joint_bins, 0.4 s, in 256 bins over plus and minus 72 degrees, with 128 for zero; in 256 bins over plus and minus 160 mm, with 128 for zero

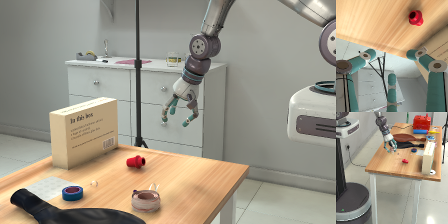R joints 5 48 111 -4 -17, 510 -35 146, 42 -3 -91, 89 23 41, 53, tips 0 -35 123, 28 16 123, -28 16 123. Torso joints 653. Camera -77 927 439, 52 -82 -24, -84 -54 1

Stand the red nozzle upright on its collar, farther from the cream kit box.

118 152 76 173 71 109 128 131 128 132 130 129 124 130 129 128
